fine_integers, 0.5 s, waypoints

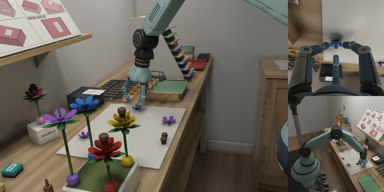R 573 -225 846, 22 3 -97, 33 94 10, 41, tips 0 -28 146, 25 14 147, -25 14 147. Base. Camera 191 677 1236, 34 -87 -36, -94 -33 -7
57253,-22467,84634,5012,28820,1025,4062,0,-2806,14624,2476,1381,14669,-2468,1430,14654,0,0,0

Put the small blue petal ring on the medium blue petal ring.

57480,-22378,82432,4703,28902,1064,4096,0,-2829,14631,2511,1390,14679,-2501,1440,14664,2,2,0
